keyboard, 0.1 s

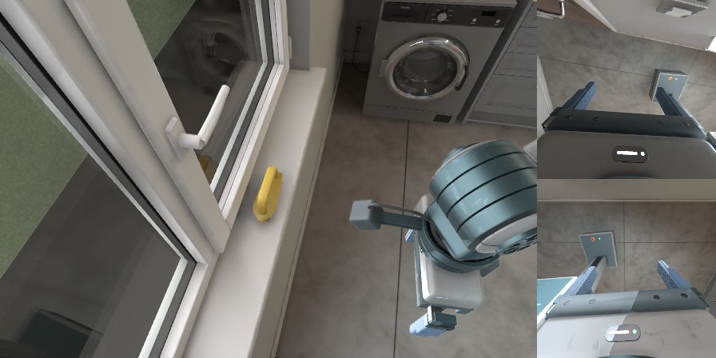R 151 444 131, 0 100 0, 18 0 98, 110. L -280 448 -924, 0 100 0, 18 0 98, 110. Camera 1788, -8 83 56, 100 10 0

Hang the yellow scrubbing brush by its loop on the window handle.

R> f9 L> f8
